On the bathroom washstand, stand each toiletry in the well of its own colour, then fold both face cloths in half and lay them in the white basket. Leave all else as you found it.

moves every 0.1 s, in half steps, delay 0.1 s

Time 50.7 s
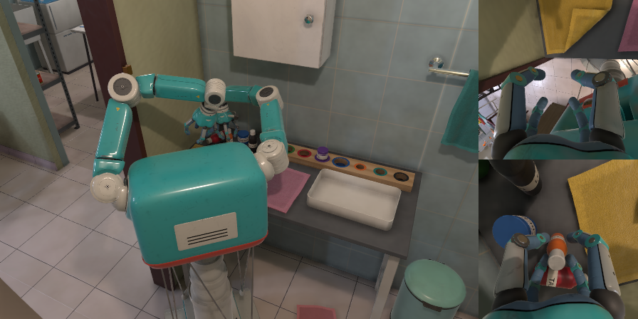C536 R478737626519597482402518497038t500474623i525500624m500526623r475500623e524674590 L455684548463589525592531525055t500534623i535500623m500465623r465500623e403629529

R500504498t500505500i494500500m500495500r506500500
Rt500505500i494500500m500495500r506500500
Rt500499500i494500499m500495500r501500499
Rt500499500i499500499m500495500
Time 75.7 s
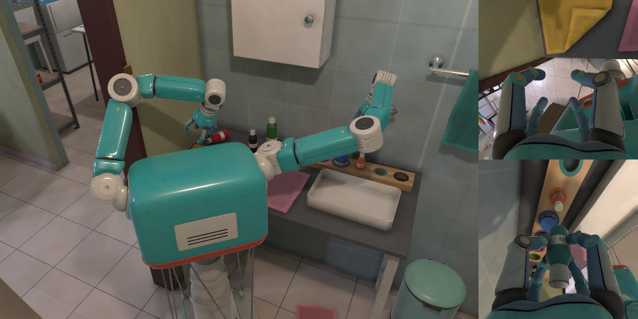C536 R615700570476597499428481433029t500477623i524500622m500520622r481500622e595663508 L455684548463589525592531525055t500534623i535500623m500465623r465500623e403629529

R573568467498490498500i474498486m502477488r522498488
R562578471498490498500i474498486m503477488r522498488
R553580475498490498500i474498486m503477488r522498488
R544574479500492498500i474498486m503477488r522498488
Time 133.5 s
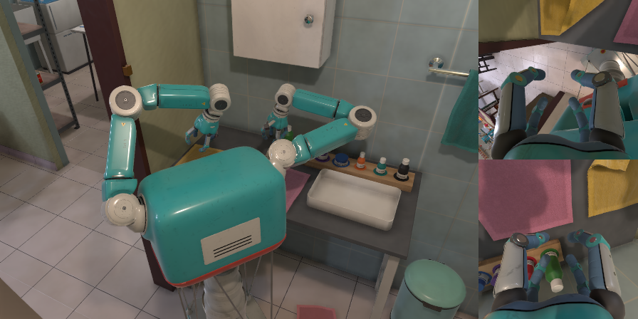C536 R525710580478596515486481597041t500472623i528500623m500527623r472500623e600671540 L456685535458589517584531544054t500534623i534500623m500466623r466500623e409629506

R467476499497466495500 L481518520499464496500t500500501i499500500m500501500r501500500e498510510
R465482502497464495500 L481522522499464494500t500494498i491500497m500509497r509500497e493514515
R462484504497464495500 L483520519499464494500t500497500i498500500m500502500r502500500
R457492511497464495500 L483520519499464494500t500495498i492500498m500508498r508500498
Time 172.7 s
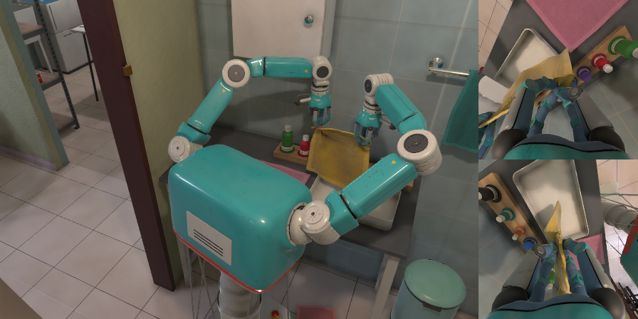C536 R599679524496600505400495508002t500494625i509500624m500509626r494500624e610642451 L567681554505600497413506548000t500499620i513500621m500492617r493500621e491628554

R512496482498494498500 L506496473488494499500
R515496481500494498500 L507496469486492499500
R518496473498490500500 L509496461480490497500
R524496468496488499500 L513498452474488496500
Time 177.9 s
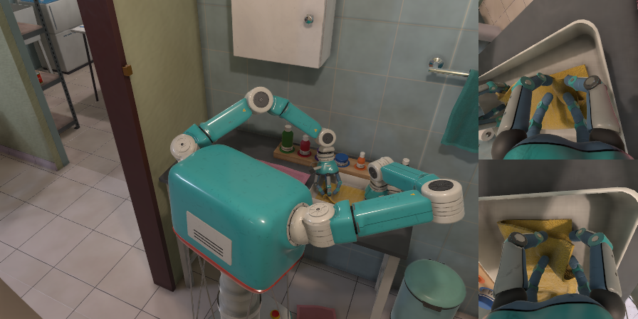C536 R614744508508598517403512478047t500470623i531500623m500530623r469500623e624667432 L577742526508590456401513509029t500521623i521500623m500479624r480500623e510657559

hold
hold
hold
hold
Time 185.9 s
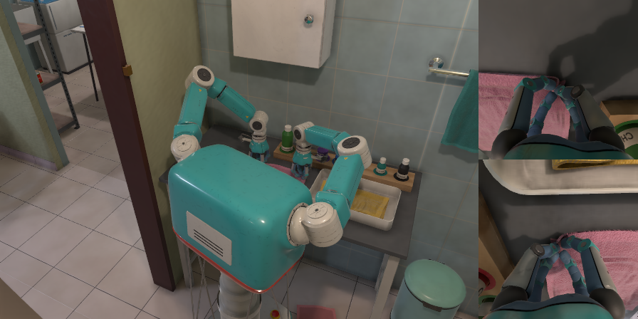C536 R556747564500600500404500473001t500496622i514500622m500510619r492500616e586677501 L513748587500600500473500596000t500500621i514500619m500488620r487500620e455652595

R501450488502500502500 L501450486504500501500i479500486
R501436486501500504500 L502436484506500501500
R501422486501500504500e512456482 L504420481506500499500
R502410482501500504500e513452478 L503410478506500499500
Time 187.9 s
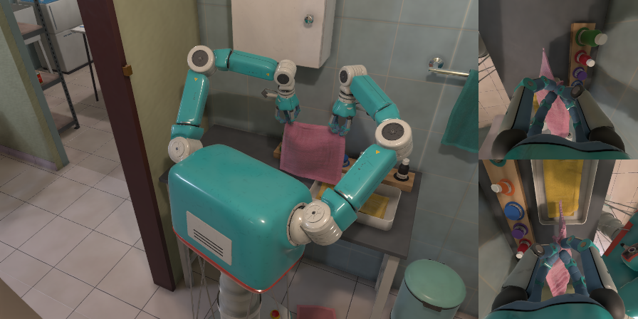C536 R585680541491600501405492471001t500496622i514500623m500510619r492500616e603647472 L542681562512597519470486594000t500501621i513500619m500489620r487500620e465622567

R592498464e526508465 L590496463498502483500
R592498464499498496500e524508467 L590496465498502483500
R592498466499498494500e519508470 L590498465500500484500
R583498468 L583498468499500485500
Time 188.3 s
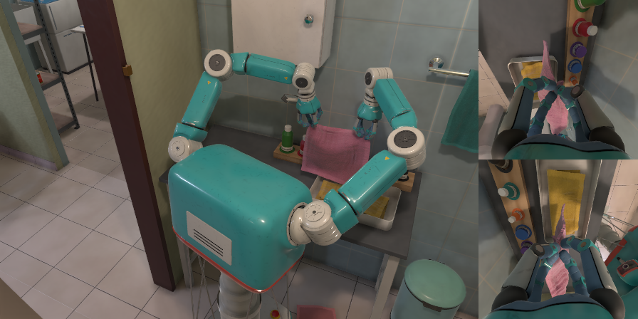C536 R605680533495600500405495470001t500496623i514500623m500510619r492500616e609649465 L563681554523596517469491595000t500501621i513500619m500489620r487500620e479624561

R572496471499500496500 L572496471499502487500
R559496476 L559496476500500490500
R548496480499498496500 L548498480500500492500
R537498484 L537498484500500492500
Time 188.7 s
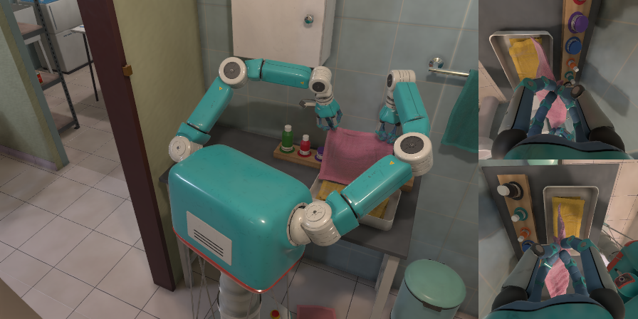C536 R622680528498600499405498470001t500496623i514500623m500510619r492500616e612651460 L579681548531594516469494595000t500500621i513500619m500488620r487500620e491629555

R525498489 L525496489
R512496494 L512496494
R501496496 L501498496500500498500
hold
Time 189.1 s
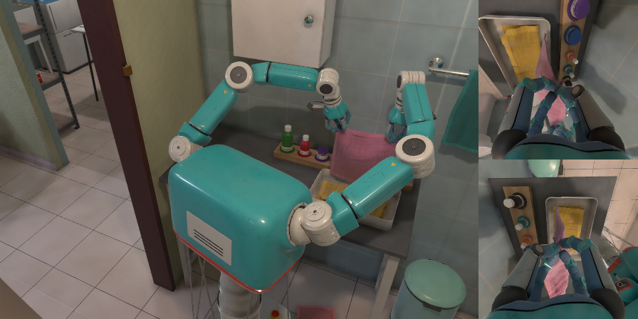C536 R628680525499600499405499469001t500496623i514500623m500510619r492500616e613651459 L585681545534592516468495595000t500500621i513500619m500488620r487500620e495631552

hold
L498496500
hold
hold
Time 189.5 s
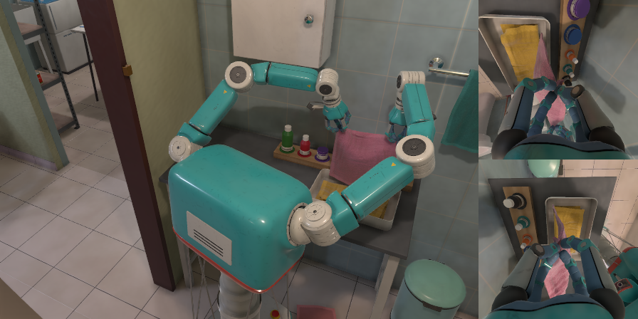C536 R628680525499600499405499469001t500496623i514500623m500510619r492500616e613651459 L585681545535592516468495595000t500500621i513500619m500488620r487500620e495631553

hold
hold
hold
hold
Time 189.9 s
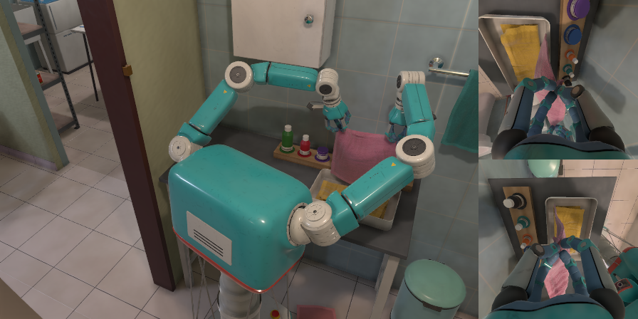C536 R628680525499600499405499469001t500496623i514500623m500510619r492500616e613651459 L585681545535592516468495595000t500500621i513500619m500488620r487500620e495631553

hold
hold
hold
hold
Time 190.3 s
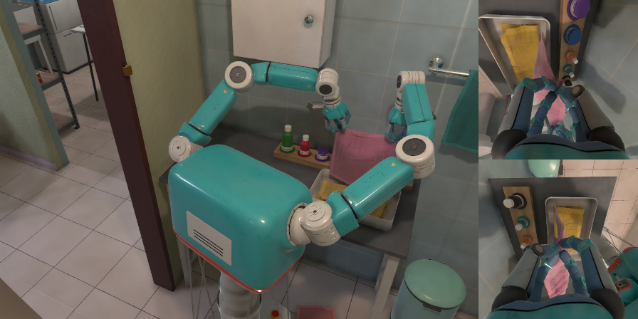C536 R628680525500600499405499469001t500496623i514500623m500510619r492500616e613651459 L585681545535592516468495595000t500500621i513500619m500488620r487500620e495631553

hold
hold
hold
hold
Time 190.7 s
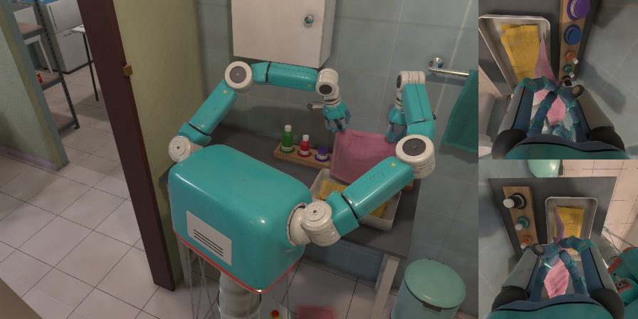C536 R628680525500600499405499469001t500496623i514500623m500510619r492500616e613651459 L585681545535592516468495595000t500500621i513500619m500488620r487500620e495631553

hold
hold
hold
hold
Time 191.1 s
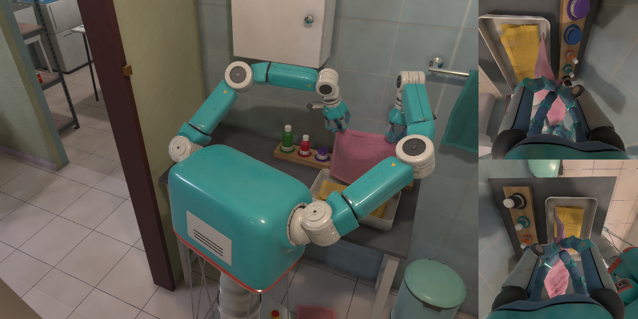C536 R628680525499600499405499469001t500496623i514500623m500510619r492500616e613651459 L585681545535592516468495595000t500500621i513500619m500488620r487500620e495631553

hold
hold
R500522500 L500522500495500505500
R498548500e514516485 L498548498490500510500
R494564488 L494564488489502512500
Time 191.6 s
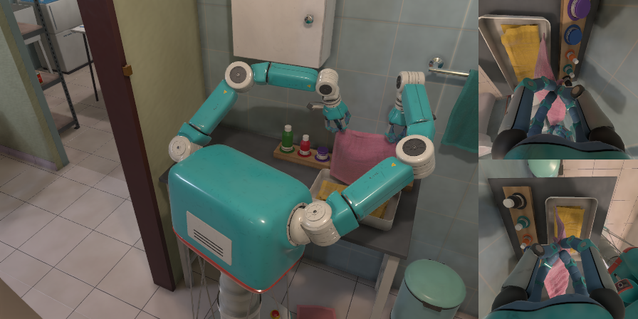C536 R627681525500600499405499469001t500496623i514500623m500510619r492500616e614652459 L585683545534593515469496595000t500500621i513500619m500488620r487500620e496632553

R487562475502500500500 L487562475489502512500
R480558463 L480560463489502512500
R476556460 L479558458490502510500
R477556458 L479556458490502510500t500483487
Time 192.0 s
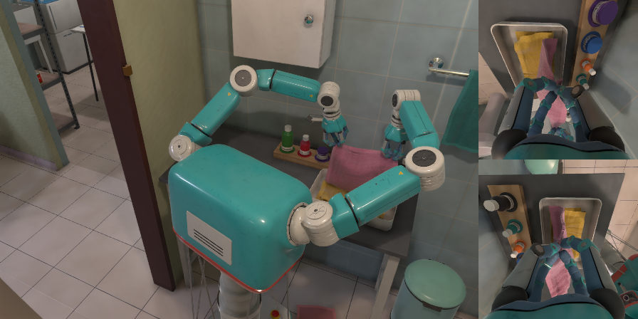C536 R625696521499600500405499469001t500496623i514500623m500510619r492500616e619657451 L582697541525596507470501595000t500500621i513500619m500488620r487500620e499637556

R477552456e512510449 L479552458490500508500
R476550453e509508451 L477550456492500508500
R474546453500500498500 L476550453492502508500
R476550453 L477552456492502508500
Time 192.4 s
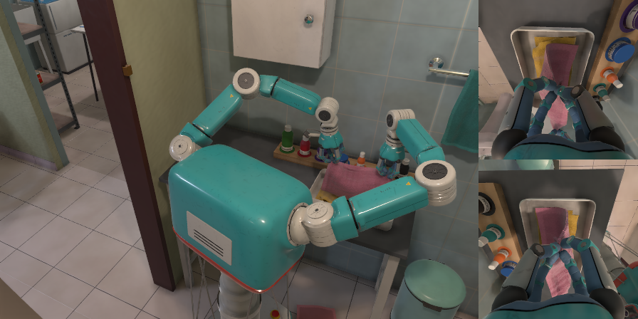C536 R620708512499600500405499470001t500496623i514500623m500510619r492500616e622660440 L578709532519598500470506595000t500500621i513500619m500488620r488500620e501639556

R480554461 L480554463490500508500
R493554486 L493554486493500505500
R506554512 L506554512496500501500
R515550532 L515550532497500497500
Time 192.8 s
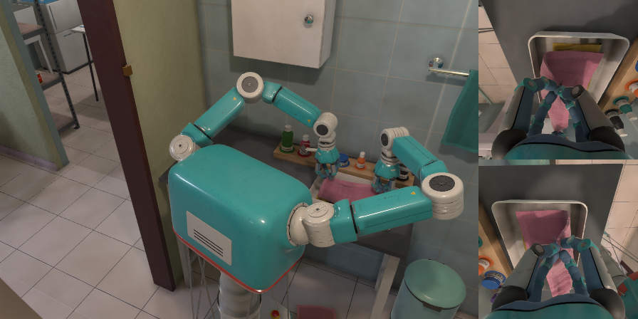C536 R617720505500600500405500470001t500496623i514500623m500510619r492500616e623664433 L574721524513599494470510595000t500500620i513500619m500488620r488500620e504644557

R520544539 L519544541
R516534537 L518534539499500496500
R512526527 L514526530
R507512514 L507512516
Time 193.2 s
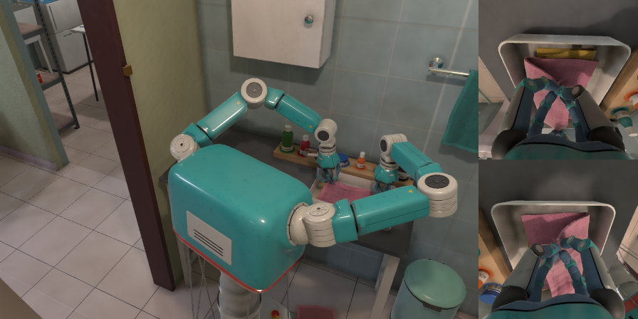C536 R621730512500600500405500470001t500496623i514500623m500510619r492500616e624669441 L578731532515598491470513595000t500500620i513500619m500488620r488500620e506651561

L501502504500500498500
hold
hold
hold
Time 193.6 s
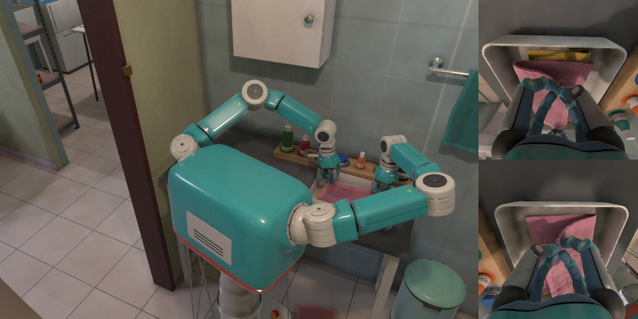C536 R622732514500600500405500470001t500496623i514500623m500510619r492500616e624671442 L579733534517598491471513595000t500500620i513500619m500488620r488500620e507653562

R500498500
hold
R503502507500502500500 L505502507500502500500
R512512519500504500500 L515512526500504498500
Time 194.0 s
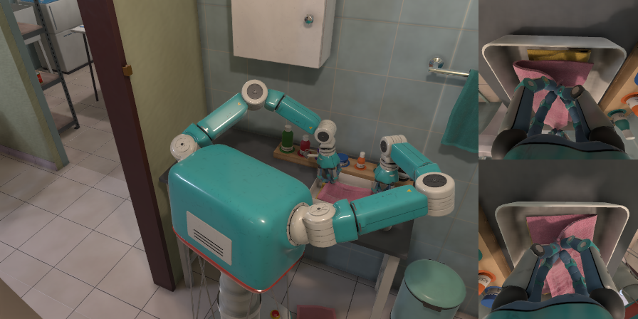C536 R622732514500600500405500470001t500496623i514500623m500510619r492500616e624671443 L579733534517598491471513595000t500500620i513500619m500488620r488500620e507653562

R518520531500504500500e496508536 L520522537499504496500
R519524533500504500500 L523524542499504496500
R515524526 L517524533
R508526512 L509524516500502498500
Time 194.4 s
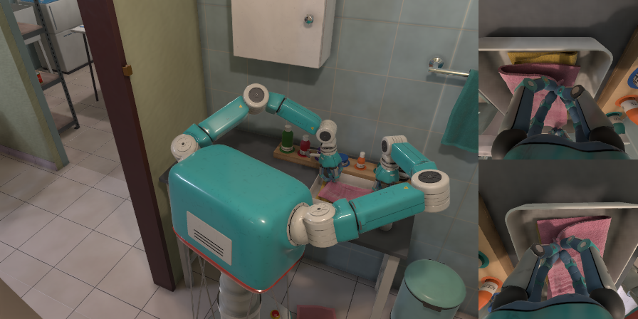C536 R626737521500600500404500473001t500496623i514500623m500510619r492500616e624674450 L584738542519598490474514595000t500500620i513500619m500488620r488500620e508661565

R503518503t500518487i472500481m500482488r509500494 L503518505t500487490i482500489m500520487r519500488
R500506500500502498500t500502495i487500492m500495496r499500501 L500508502t500502498i494500497m500507496r506500497
Rt500486500i507500499m500511503r485500506 Lt500516501i509500503m500490502r491500502
R498498500500500500500t500475502i514500501m500517504r480500507 Lt500525503i515500504m500484504r485500504
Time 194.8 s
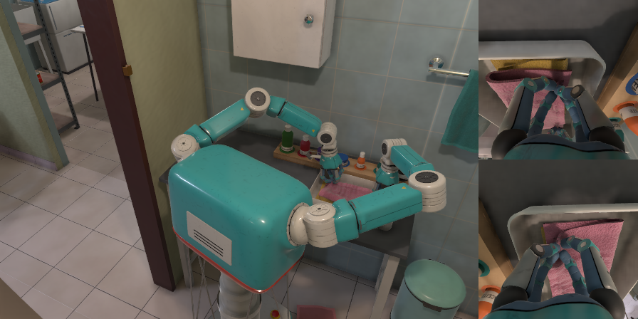C536 R627740522500600500404500473002t500495622i514500623m500510619r492500616e624675451 L585742544519598490475515596000t500501620i513500619m500488620r487500620e509663566

Rt500477501i516500501m500519504r480500506 Lt500526503i517500504m500481504r483500504
Rt500485501i512500502m500512503r489500503 Lt500516501i510500502m500488502r489500502
R498496498t500496500i505500501m500505501r496500501 Lt500506500m500495500r496500500
Ri501500500 Lm500499500
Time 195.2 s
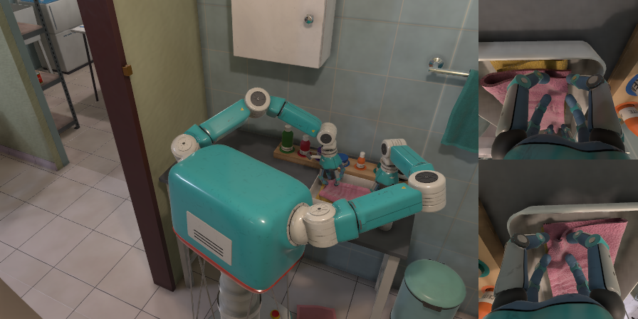C536 R627741522500600500404500473042t500472623i527500623m500527623r473500623e624675451 L585742544519598490475515596041t500527623i527500623m500473623r473500623e509663566

Rt500502500
hold
hold
hold
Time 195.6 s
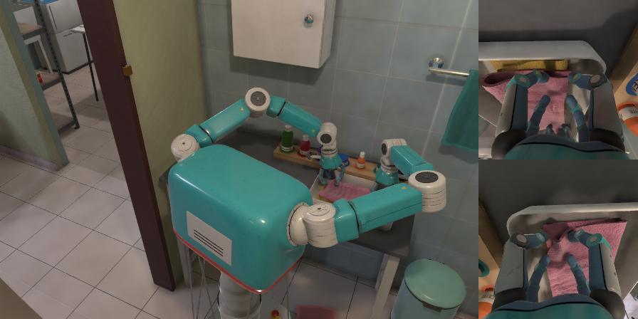C536 R627740522500600500404500473042t500472623i528500623m500528623r472500623e624675451 L585742544519598490475515596043t500528623i528500623m500472623r472500623e509663566

hold
hold
R498484500 L500484498
R500462500 L498462498
